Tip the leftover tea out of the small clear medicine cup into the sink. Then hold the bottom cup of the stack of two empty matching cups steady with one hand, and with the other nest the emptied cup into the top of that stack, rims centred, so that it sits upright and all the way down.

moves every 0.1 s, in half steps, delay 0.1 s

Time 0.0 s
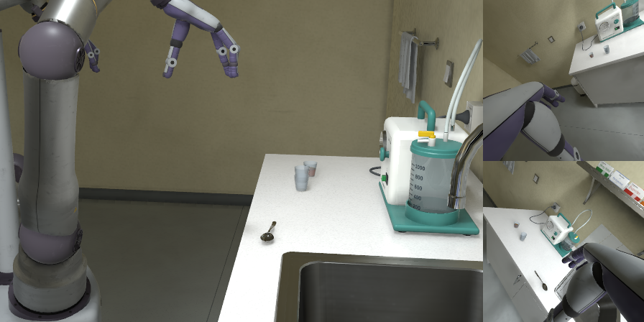C516 R481542565500600500597500526105t516488636i528615637m506616638r482616634 L384557687499600500412499452106t517512636i528385637m505384638r482384634

hold
Lm500501500
Lm500519500r501510502
Lm500542495r504541499
Lm500565476r506569479
Li500501500m500561461r505570459
Lr503544463
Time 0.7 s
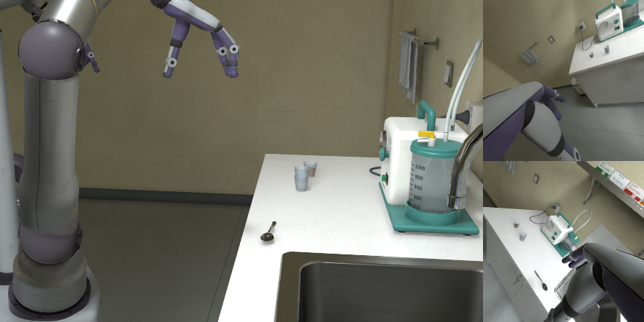C516 R481542565500600500597500526105t516488636i528615637m505616638r482616634 L384557687499600500412499452079t516512636i528385637m505448619r488450618

hold
Lr500505490
Lm500501498r500504491
Rm500498500
Rm500480500r501490502
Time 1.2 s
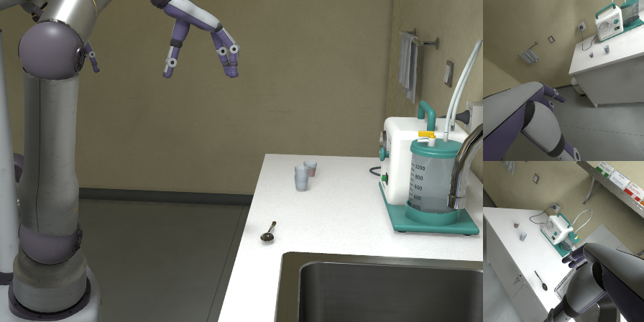C516 R481542565500600500597500526105t516488636i528615637m505616638r482616634 L384557687499600500412499452071t517512636i528386637m506464599r489469591

Rm500458495r504459498
Rm500435476r506431479 Lr500500499
Rm500440461r505430459
Rr503457463
Rr501481473
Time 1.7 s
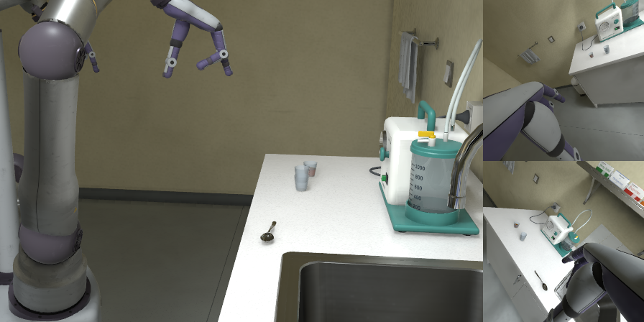C516 R481542565500600500597500526075t516488636i528615637m506544611r489542609 L384557687499600500412499452071t517512636i528386637m505464599r489470588

Rr500494486
Ri500499500m500499498
R511508513502500501500t500506501i499494501
R526522535506500501500t500511501i499488501
R543536557510500504500t500512501i499486501
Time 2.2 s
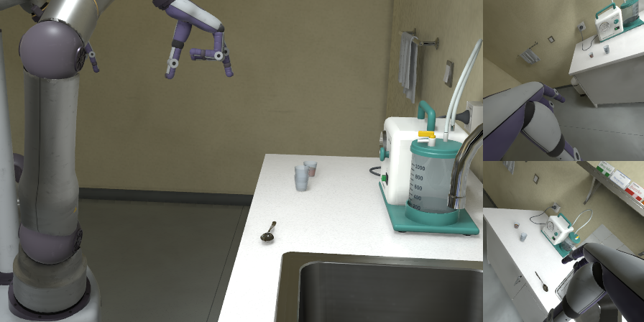C516 R482543567499600501597500526066t517491636i528611638m506537599r489531588 L384557687499600500412499452071t517512636i528386637m506464599r489470588

R557546572514500504500t500512500i499488500
R569550582516500505500t500511500i499490500
R573552584516500505500t500512500i499490500
R575554588517502503500t500504500i500497500
R575554588517502503500t500513499i499488499m500498496r500499496
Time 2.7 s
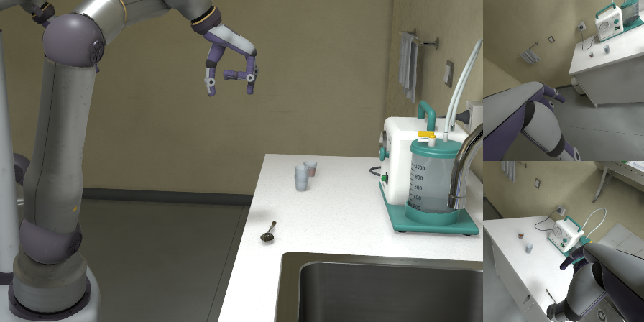C516 R499556588494599513597502526039t517509637i526593639m506537599r489531588 L384557687499600500412499452071t517512636i528386637m505464599r489470588

R575554588517502503500t500503500i500498500m500499500r500499500
R576552586517502503500t500507500i499493500m500500499r500499500
R574552585517502503500t500498500i500502500m500501502r500500502
R574554585517502503500
R573556587518502504500
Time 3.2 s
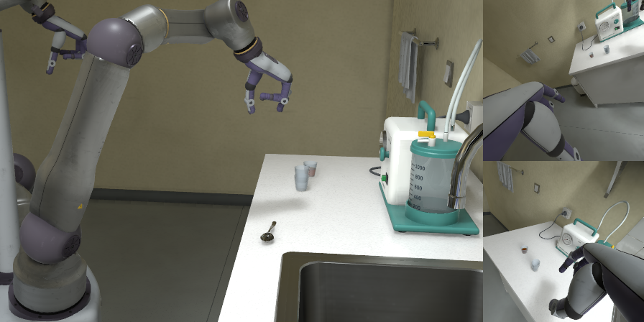C516 R519570612490596527597503525030t517515637i526587638m506536598r489530588 L384557687499600500412499452071t517512636i528386637m506464599r489470588

R573558587518502504500
R571560588517502503500
R570560589517502503500
R567562590518504504500
R564566591518504504500
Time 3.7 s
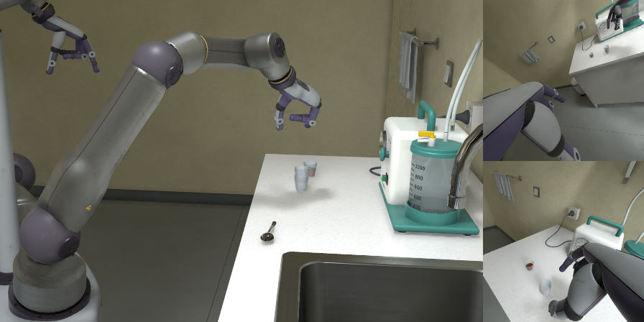C516 R537586636486590542597505524032t517514637i526589638m506536598r489530588 L384557687499600500412499452071t517512636i528386637m506464599r489470588

R560570590520504505500
R555572590520504505500
R544570581518504504500
R533566572517504503500
R520548555514504504500
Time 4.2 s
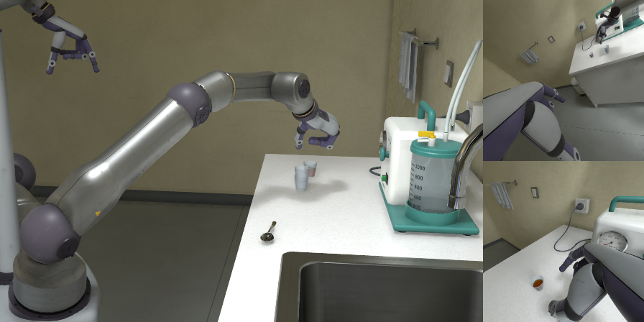C516 R550604660482581556597506522032t517514637i526589638m505536598r489530588 L384557687499600500412499452071t517512636i528386637m506464599r489470588

R512536538510502504500
R507520523506502501500
R504512512
R501506506503500499500
hold
